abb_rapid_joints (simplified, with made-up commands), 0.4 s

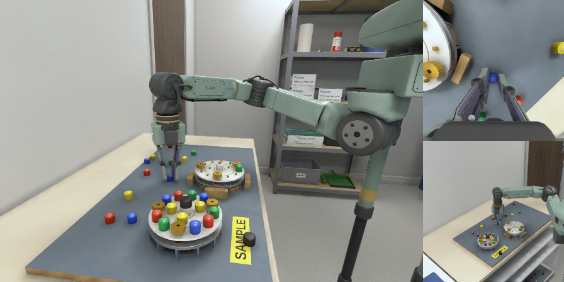R joints 47 101 -85 98 -78 93 112, 740 24 40, 0 0 -100, 86 50 0, 17. Torso joints 617. Base. Camera 542 596 315, 13 -95 -28, -99 -14 2
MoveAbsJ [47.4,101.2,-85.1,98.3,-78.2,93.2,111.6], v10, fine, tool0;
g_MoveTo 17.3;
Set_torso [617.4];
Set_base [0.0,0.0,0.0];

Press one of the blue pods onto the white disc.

MoveAbsJ [47.4,101.5,-84.8,98.2,-77.9,93.5,111.5], v10, fine, tool0;
g_MoveTo 0.3;
Set_base [0.0,0.1,0.0];
